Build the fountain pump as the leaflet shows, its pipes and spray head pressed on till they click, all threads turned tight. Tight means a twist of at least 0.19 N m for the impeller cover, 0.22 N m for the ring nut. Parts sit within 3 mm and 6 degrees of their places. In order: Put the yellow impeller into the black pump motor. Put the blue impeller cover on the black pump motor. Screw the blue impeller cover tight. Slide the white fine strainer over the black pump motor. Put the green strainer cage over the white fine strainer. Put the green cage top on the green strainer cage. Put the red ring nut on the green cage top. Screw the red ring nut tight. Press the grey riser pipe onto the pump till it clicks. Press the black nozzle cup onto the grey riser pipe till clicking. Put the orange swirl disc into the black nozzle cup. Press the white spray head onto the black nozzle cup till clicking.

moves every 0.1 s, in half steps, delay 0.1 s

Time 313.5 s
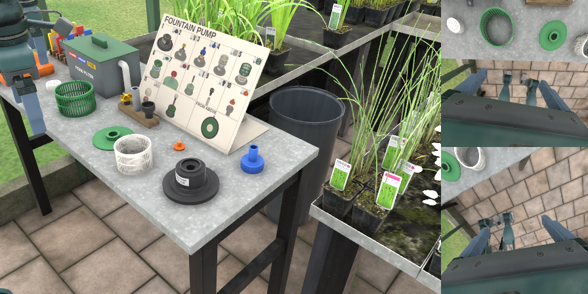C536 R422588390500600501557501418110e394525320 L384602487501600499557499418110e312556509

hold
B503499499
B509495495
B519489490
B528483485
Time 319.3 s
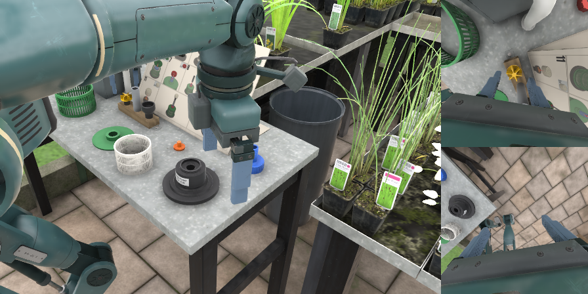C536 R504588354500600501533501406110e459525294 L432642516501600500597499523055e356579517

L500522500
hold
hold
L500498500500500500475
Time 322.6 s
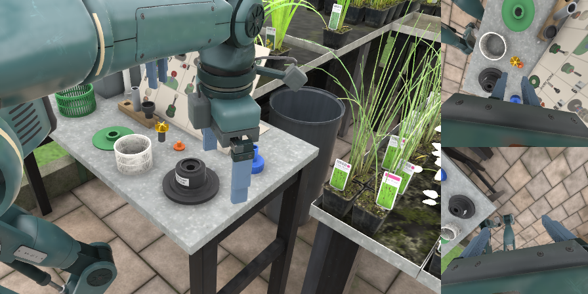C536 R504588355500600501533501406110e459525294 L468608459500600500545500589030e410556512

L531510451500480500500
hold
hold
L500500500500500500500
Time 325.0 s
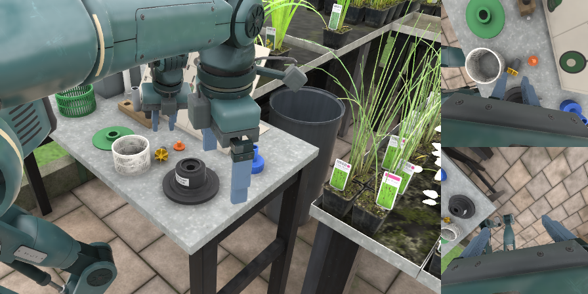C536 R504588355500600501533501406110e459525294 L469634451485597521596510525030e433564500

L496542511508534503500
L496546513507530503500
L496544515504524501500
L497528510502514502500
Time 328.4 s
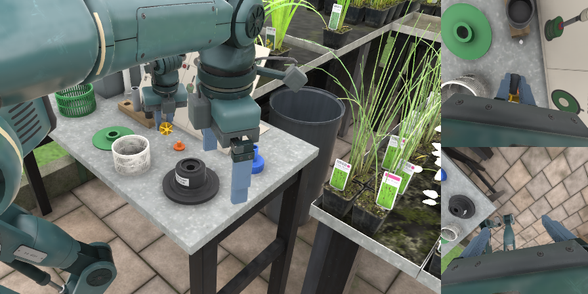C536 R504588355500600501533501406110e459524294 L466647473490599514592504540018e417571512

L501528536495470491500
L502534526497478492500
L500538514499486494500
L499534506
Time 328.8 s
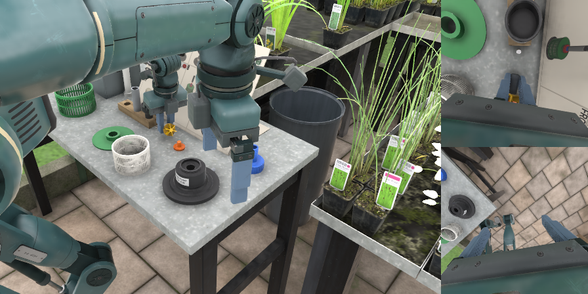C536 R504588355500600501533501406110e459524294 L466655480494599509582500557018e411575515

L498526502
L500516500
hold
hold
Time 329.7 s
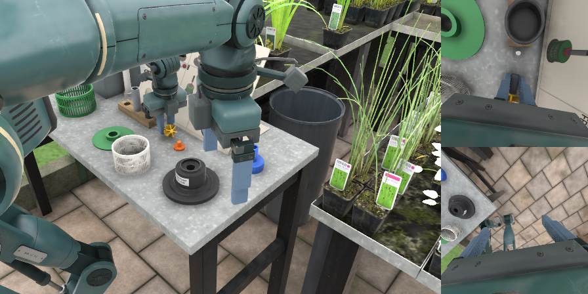C536 R505588355500600501533501406110e459524294 L466653480495600508582499557018e409574516

L512472468473514484500
L511484466473514484500
L511492464471514484500
L513494464469514484500
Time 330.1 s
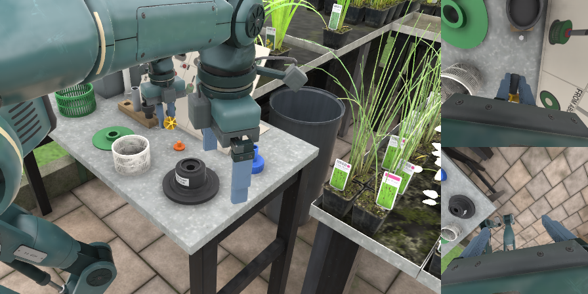C536 R504588355500600501533501406110e459524294 L469646473507599488588499548018e401574518

L511494466470514486500
L511494464470514486500
L509498464470514486500
L509500466470514486500
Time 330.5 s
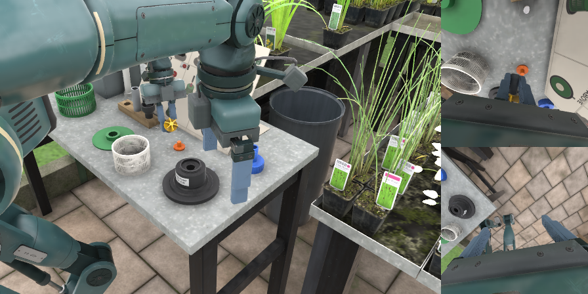C536 R504588355500600501533501406110e459524294 L471644465515592464592500538018e397578519

L509502466468514488500
L509504466468514490500
L509508466468514490500
L507510467468514490500
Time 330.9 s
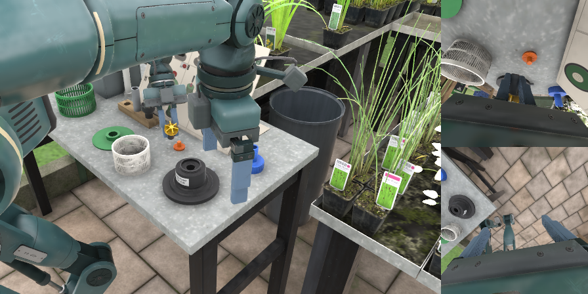C536 R504588355500600501533501406110e459524294 L473645459518581445596500530018e397582519

L505510467469514492500
L505512467469514492500
L507516467469514494500
L506522471471514494500
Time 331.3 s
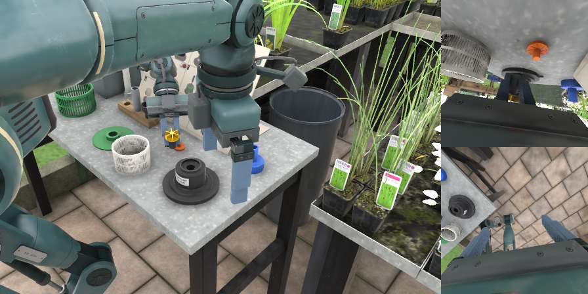C536 R504588355500600501533501406110e459524294 L475647451515565425598499519018e399589518

L503528481481510497500
L501530492492504499500
L500530498
L498526500e506506497
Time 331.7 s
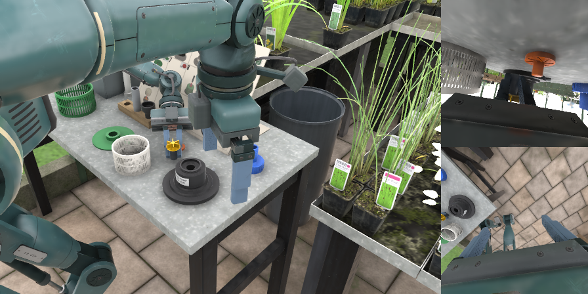C536 R504588355500600501533501406110e459524294 L476653447511552415599500512018e402597515

L500514500
L500504500
hold
hold
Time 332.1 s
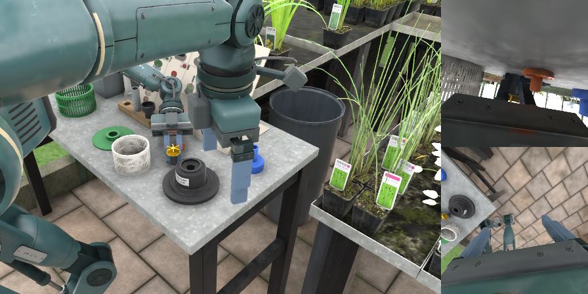C536 R504588354500600501533501406110e459525294 L476656447511552415599499513018e403598515

L500502500500500500537
hold
hold
hold
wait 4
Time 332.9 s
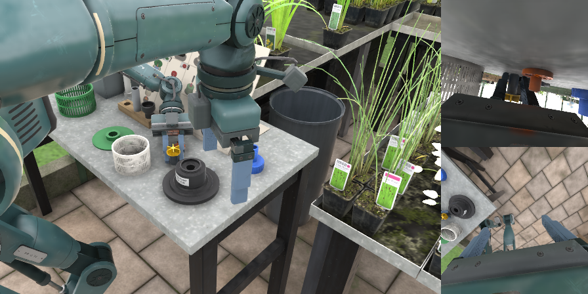C536 R504588354500600501533501406110e459525294 L476656447511552415599499513031e403598515

hold
hold
hold
hold
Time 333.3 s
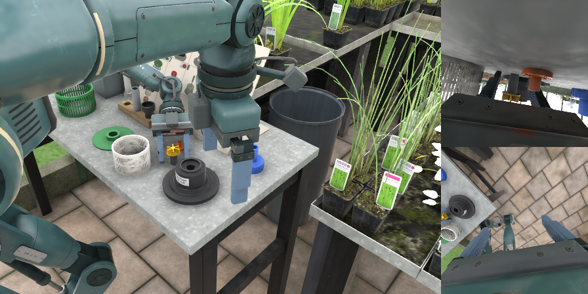C536 R504588355500600501533501406110e459525294 L476656447511552415599499513055e403598515

L498500498504498501500
L498496498512492502500
L500490500523486503500
L500486502529484504500
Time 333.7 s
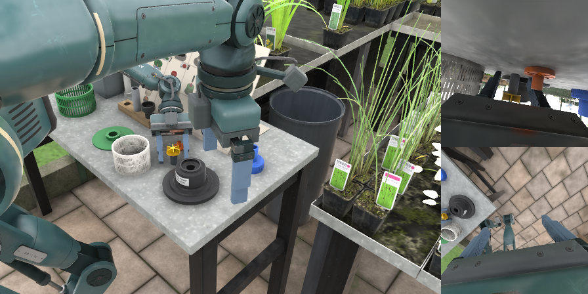C536 R504588355500600501533501406110e459525294 L475656447513556418599500515055e402597516

L500486502529482506500
L500488502529480508500
L500488502532480510500
L500488500532480512500
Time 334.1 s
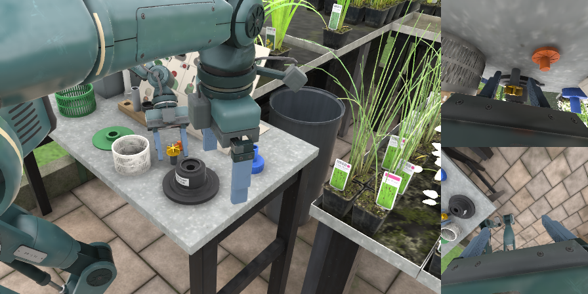C536 R504588355500600501533501406110e459525294 L475653447520573434596499528055e402587518

L502488500530480514500e533452493
L500488502530480514500e537454489
L501488504530480514500e540458484
L500488502529480516500
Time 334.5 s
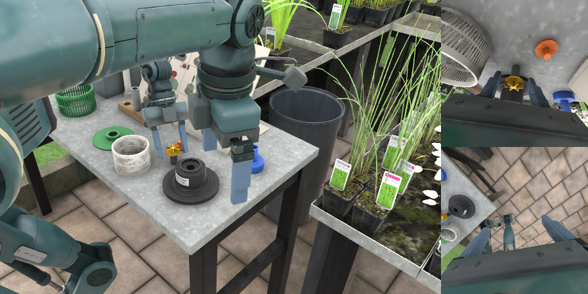C536 R504588354500600501533501406110e459525294 L475651447521588457591499542055e409577516

L498490500527480518500
L498490502527480518500
L498494502527482518500
L500498502527482518500
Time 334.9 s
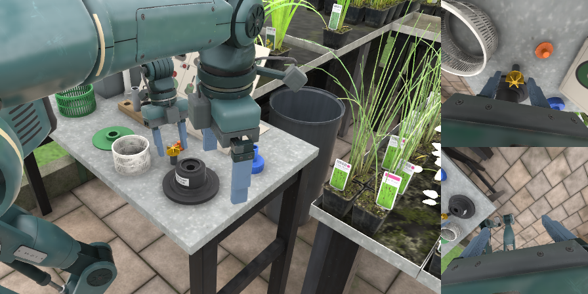C536 R504588355500600501533501406110e459525294 L475648448514597479584500555055e419570511

L500500500523482519500
L500500500518486516500
L498500500512492510500
hold
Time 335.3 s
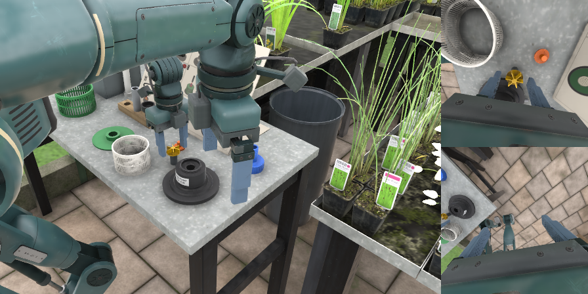C536 R504588354500600501533501406110e459525294 L475648448501600498576500566055e430566503

hold
L502500500500500500500
hold
hold
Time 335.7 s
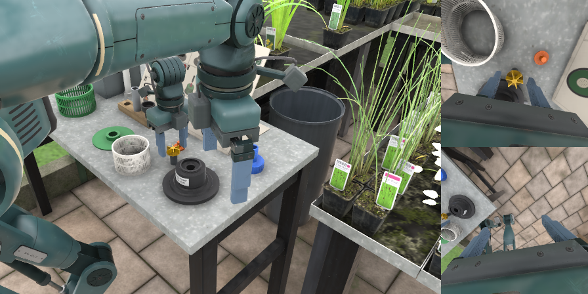C536 R504588355500600501533501406110e459525294 L475648448500600499575501566055e430566503

L500500500500500500475
hold
hold
hold
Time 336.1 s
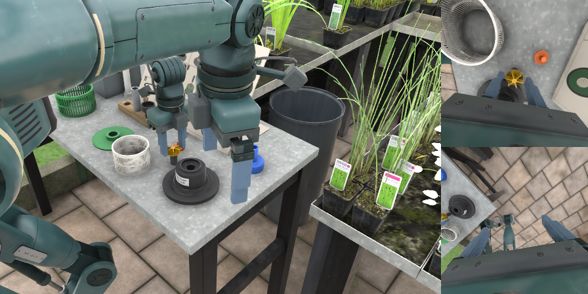C536 R504588355500600501533501406110e459525294 L475648448500600499575501566041e430566503

hold
hold
L500500500500500500495
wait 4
L500472498500498500500
L503444493e495468497
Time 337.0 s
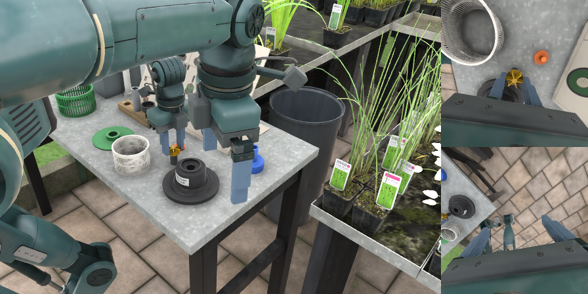C536 R504588355500600501533501406110e459525294 L475646447500600499574501567035e430565503

L512426482500494500500e502458488
L518422469500490500500
L528432454500486500500
L534448443500484500500
